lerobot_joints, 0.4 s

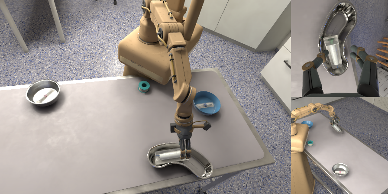R joints -43 76 40 -4 45 -6, 432 381 897, 25 36 -90, 79 46 41, 51, tips 0 -33 122, 10 32 123, -10 32 123. Torso joints 500. Camera 749 339 1529, -55 -24 -80, -52 85 11
{"j1.pos": -43.4, "j2.pos": 75.8, "j3.pos": 40.3, "j4.pos": -3.6, "j5.pos": 44.7, "j6.pos": -5.9, "grip.pos": 48, "thumb_x.pos": 0.0, "thumb_y.pos": -33.1, "thumb_z.pos": 122.3, "index_x.pos": 9.7, "index_y.pos": 32.2, "index_z.pos": 123.2, "middle_x.pos": -9.7, "middle_y.pos": 32.3, "middle_z.pos": 123.1, "t1.pos": 499.9}

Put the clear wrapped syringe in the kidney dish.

{"j1.pos": -43.2, "j2.pos": 52.6, "j3.pos": 75.6, "j4.pos": 3.5, "j5.pos": 30.8, "j6.pos": -6.1, "grip.pos": 49, "thumb_x.pos": 0.0, "thumb_y.pos": -33.6, "thumb_z.pos": 122.3, "index_x.pos": 9.7, "index_y.pos": 32.9, "index_z.pos": 123.2, "middle_x.pos": -9.7, "middle_y.pos": 33.1, "middle_z.pos": 123.1, "t1.pos": 499.8}
